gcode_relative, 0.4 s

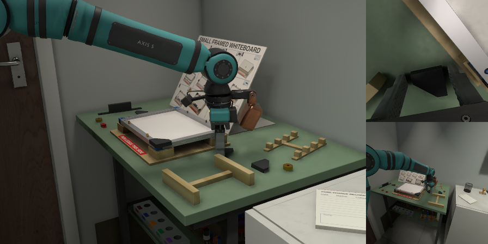R 721 -266 819, 0 0 -100, 57 82 0, 59. Base. Camera 58 -1116 1258, 52 80 -32, 83 -56 -5

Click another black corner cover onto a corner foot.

G91 G1 X0.6 Y0.0 Z-0.3 A0.1 B0.1 C0.0 S18.2
